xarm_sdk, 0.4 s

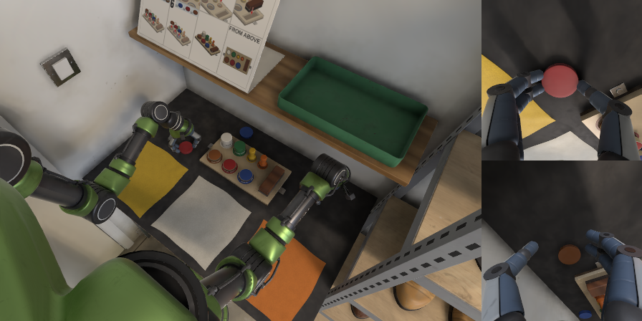R 668 -299 71, 0 0 -100, -93 36 0, 73, tips 0 -46 145, 12 45 146, -12 44 146. L 543 255 17, 0 0 -100, 75 -67 0, 49, tips 0 32 145, 12 -35 147, -12 -34 147. Base. Camera 131 -308 991, 43 30 -85, 59 -80 1
right.set_servo_cartesian([667.5, -298.7, 71.4, -179.9, -0.1, -111.4])
right.set_gripper_position(495)
right.move_thumb(0.0, -46.0, 145.3)
right.move_index(11.5, 44.6, 146.4)
right.move_middle(-11.5, 44.4, 146.3)
left.set_servo_cartesian([543.2, 255.1, 16.8, 180.0, 0.1, 48.2])
left.set_gripper_position(331)
left.move_thumb(0.0, 31.6, 144.9)
left.move_index(11.5, -35.2, 146.6)
left.move_middle(-11.5, -34.1, 146.6)
base.move(0.0, 0.0, 0.0)

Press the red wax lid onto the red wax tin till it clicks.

right.set_servo_cartesian([667.6, -298.6, 71.4, -179.9, -0.1, -111.4])
right.set_gripper_position(496)
right.move_thumb(0.0, -45.8, 145.3)
right.move_index(11.5, 45.0, 146.4)
right.move_middle(-11.5, 44.7, 146.3)
left.set_servo_cartesian([543.0, 255.0, 27.4, 179.8, 0.1, 48.2])
left.set_gripper_position(232)
left.move_thumb(0.0, 16.5, 141.9)
left.move_index(11.5, -21.3, 144.6)
left.move_middle(-11.5, -21.1, 144.6)
base.move(-0.2, -0.1, 0.0)
